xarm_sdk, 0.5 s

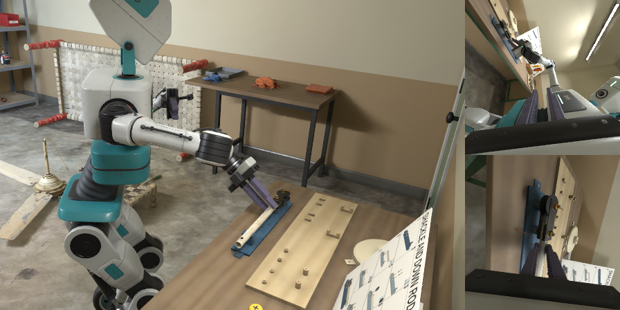R 525 -263 48, 63 -48 -61, 48 -38 79, 21. L 232 149 239, 5 -100 0, -1 0 100, 24. Base. Camera 168 -1369 701, 18 91 -38, 98 -17 6
right.set_servo_cartesian([525.4, -262.7, 48.1, 127.5, -0.6, 52.1])
right.set_gripper_position(137)
left.set_servo_cartesian([232.2, 148.8, 239.2, 90.2, -0.4, 3.1])
left.set_gripper_position(157)
base.move(0.0, 0.0, 0.0)

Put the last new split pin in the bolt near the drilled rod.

right.set_servo_cartesian([524.0, -262.6, 46.7, 127.9, 0.3, 52.5])
right.set_gripper_position(3)
left.set_servo_cartesian([231.9, 149.0, 239.5, 90.2, -0.4, 3.1])
base.move(0.2, 0.0, 0.0)
